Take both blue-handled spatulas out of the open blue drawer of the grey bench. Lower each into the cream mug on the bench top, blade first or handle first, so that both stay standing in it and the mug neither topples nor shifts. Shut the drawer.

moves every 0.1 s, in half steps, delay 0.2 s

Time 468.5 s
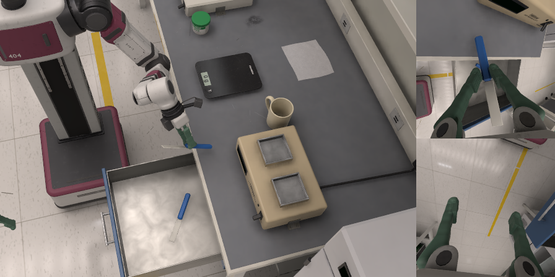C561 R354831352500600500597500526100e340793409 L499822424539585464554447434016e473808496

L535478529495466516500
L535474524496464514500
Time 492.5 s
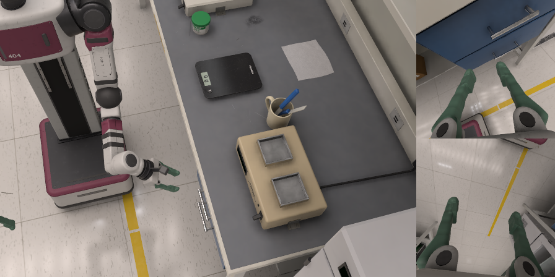C561 R353831352500600500597500526100e340793409 L483868408572569500500500400052e426819464

L501500502500500500534
hold
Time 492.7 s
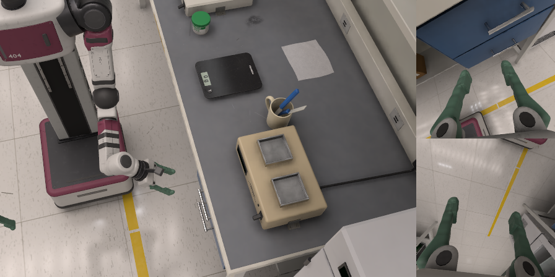C561 R354831352500600500597500526100e340793409 L481868408572569500500500400070e425819464

hold
L500500500
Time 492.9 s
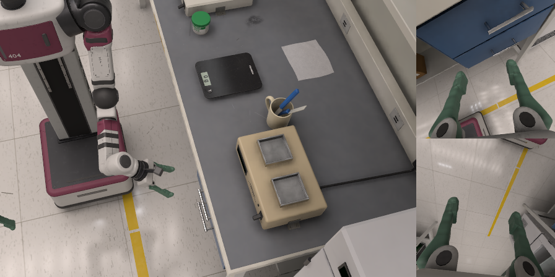C561 R354831352500600500597500526100e340793409 L481868408572569500500500400088e425819464

hold
hold
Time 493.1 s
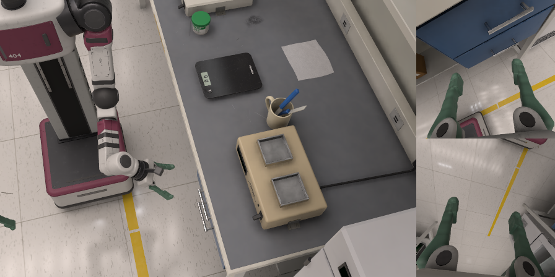C561 R354831352500600500597500526100e340793409 L481868408572569500500500400100e426819464

hold
hold
